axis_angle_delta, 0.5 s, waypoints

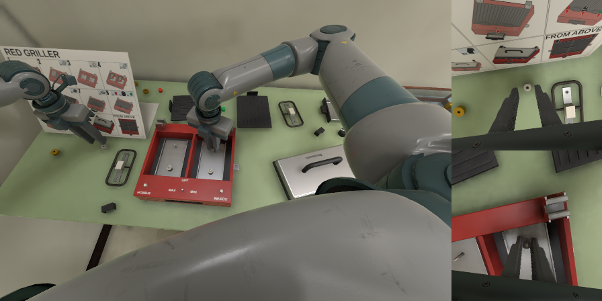R 435 -78 40, 0 0 -100, -69 -72 0, 16. L 587 315 55, 0 0 -100, -39 -92 0, 33. Base. Camera 118 -20 588, 46 -16 -87, -32 -95 0

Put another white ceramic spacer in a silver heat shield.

right position: 0.0 0.0 -0.8; rotation: 0.86 -0.41 -0.30 0.1; gripper: 0.9
left position: 0.0 0.0 0.0
base: 0.0 0.0 0.0
